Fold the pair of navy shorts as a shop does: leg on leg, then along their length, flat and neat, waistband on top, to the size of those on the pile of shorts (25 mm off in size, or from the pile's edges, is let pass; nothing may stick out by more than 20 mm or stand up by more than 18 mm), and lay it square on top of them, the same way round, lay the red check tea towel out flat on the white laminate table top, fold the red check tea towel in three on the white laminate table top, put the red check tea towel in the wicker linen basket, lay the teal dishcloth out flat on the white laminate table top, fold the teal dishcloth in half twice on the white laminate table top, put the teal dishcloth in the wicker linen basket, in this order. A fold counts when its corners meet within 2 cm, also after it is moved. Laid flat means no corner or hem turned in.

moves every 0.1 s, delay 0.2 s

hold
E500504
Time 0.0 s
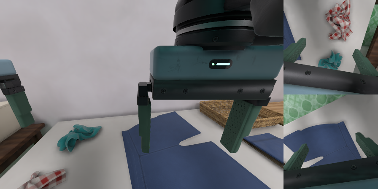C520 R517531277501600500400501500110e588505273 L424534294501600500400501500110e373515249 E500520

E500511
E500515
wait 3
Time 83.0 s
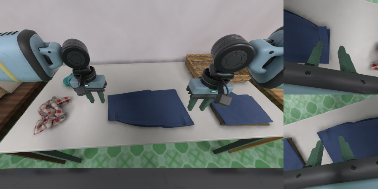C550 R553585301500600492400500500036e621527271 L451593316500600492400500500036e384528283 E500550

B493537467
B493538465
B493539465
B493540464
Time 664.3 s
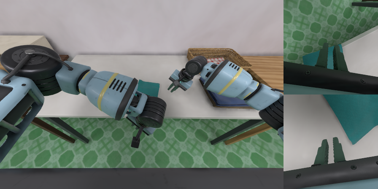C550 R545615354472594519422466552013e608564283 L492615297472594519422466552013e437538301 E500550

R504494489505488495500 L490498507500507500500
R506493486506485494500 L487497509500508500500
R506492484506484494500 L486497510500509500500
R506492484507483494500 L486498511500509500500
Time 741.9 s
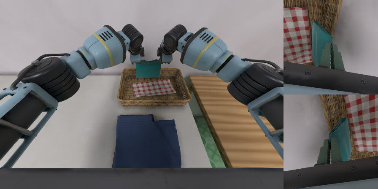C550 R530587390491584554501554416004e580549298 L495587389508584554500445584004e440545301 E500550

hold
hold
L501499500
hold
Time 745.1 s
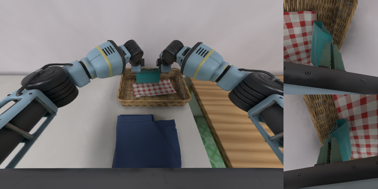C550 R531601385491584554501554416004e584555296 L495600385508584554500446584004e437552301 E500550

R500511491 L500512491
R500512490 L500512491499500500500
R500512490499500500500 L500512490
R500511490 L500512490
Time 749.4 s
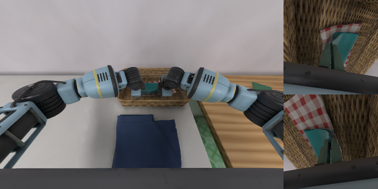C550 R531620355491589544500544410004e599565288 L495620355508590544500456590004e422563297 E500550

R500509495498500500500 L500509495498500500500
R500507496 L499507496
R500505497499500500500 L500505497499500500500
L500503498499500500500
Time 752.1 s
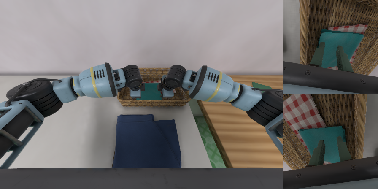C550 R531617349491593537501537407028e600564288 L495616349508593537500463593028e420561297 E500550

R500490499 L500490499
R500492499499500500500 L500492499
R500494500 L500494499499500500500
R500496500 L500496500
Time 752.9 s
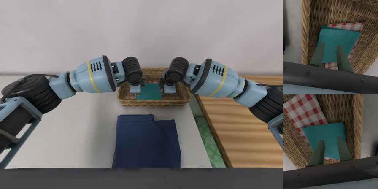C550 R531610348491594534501535406028e600561289 L495609348508594534500466594028e421558298 E500550

R499490498500499503540 L496491499500501497540
R499487497500499503531e505492499 L495488498500501497532
R499486498500499503500 L495487498500501497500
R500486498500499503500 L495488499500501496500
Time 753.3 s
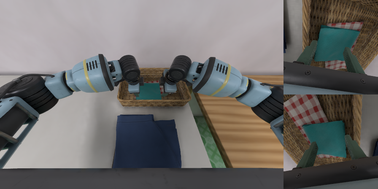C550 R531608348489593534500534406064e602560288 L494607348511593534500466594062e418557298 E500550

R500489498499499503500 L496491499500501497500
R499492499499499503500 L497493499500501498500
L499496500
R500499500
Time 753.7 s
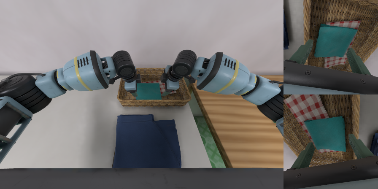C550 R530602347483593534500534406080e604558288 L492602347516593534499466594079e414556297 E500550

hold
L500500500
R500499499500500500530 L499499499500500500531
R502493497500500499500 L496493496
R504486493 L493486493499500501500
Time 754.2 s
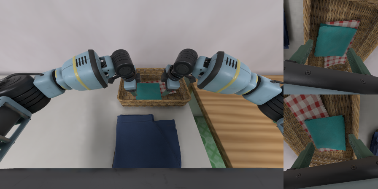C550 R530601347482593533500534406080e604557287 L492601347517593534499466594079e413556297 E500550

R506477489499500499500 L490477489
R509471486498501499500 L487471486498500501500
R509469483498501498500 L484469484498499501500e486481497
R510471481 L482472481498499502500
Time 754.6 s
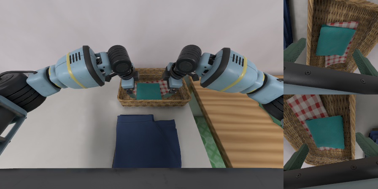C550 R531597345483593533501534406110e606555287 L490597345516593533500467594110e410553296 E500550

R511476478498500498500 L481476478
R512480475 L480480475498500502500
R512484473498500499500 L478485472498499502500
R513488472498501499500e515490489 L477488471498499501500
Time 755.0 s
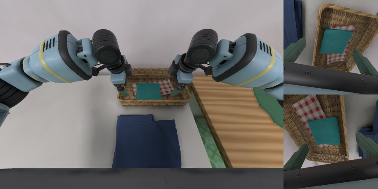C550 R536583336486594531501531405110e610549285 L482583336514594531500468595110e403546294 E500550

R513490471498501498500 L477490470498500501500
R513490471 L477489470498500502500
R513490471499500499500 L477490470
R513490471498500499500 L477490470498499501500
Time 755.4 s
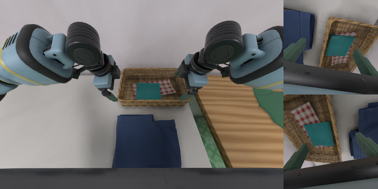C550 R541578325488595529500529404110e617545280 L473578325512595529499471596110e393544289 E500550

R513490471498500498500 L477490471498499501500
R513490472 L478490472498500501500e481489483
R510491477499500499500 L482492476e485491485
R507494483 L487494483499500501500
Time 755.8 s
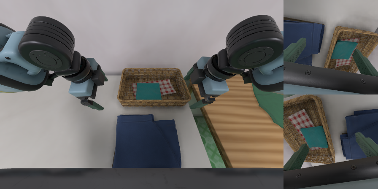C550 R547573311490596527501527404110e623543275 L462573311510596527499473596110e384542282 E500550

R504497491 L493497492
R502500498499501500500 L498499498
hold
hold
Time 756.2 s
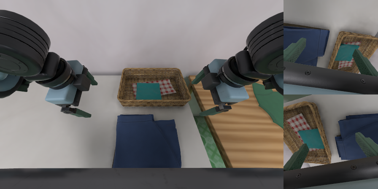C550 R551570303491596527501527404110e626541271 L456570303509596526500474596110e378539278 E500550

hold
hold
hold
hold
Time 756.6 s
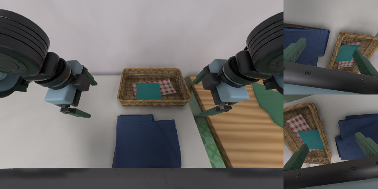C550 R551570303491596526500526403110e626541271 L456570303509596526500474597110e378539278 E500550

hold
hold
hold
hold
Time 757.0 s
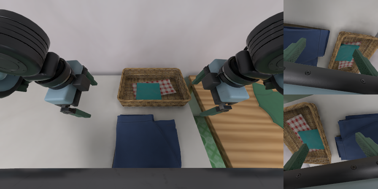C550 R551570303491596526500526403110e626541271 L456570303509596526500474597110e378539278 E500550

hold
hold
hold
hold
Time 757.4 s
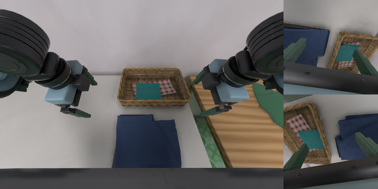C550 R551570303491596526500526403110e626541271 L456570303509596526500474597110e378539278 E500550

done
